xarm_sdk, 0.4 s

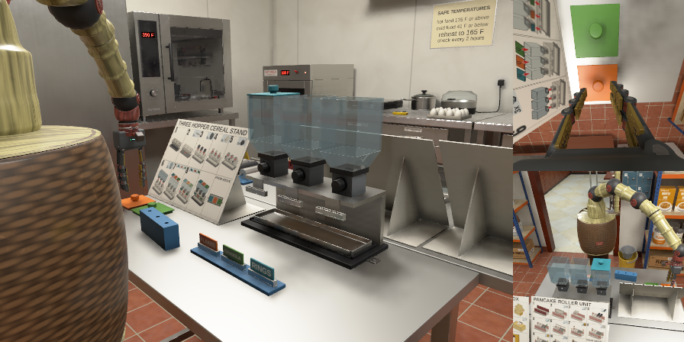R 659 460 77, -1 1 -100, -97 25 1, 50. Base. Camera -208 -598 435, 81 53 -24, 54 -84 -2
arm.set_servo_cartesian([659.3, 459.5, 76.9, 179.5, 0.3, -104.6])
arm.set_gripper_position(321)
base.move(0.0, 0.0, 0.0)

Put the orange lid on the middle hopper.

arm.set_servo_cartesian([660.1, 459.4, 71.3, 179.5, 0.4, -104.8])
base.move(0.0, -0.1, 0.0)
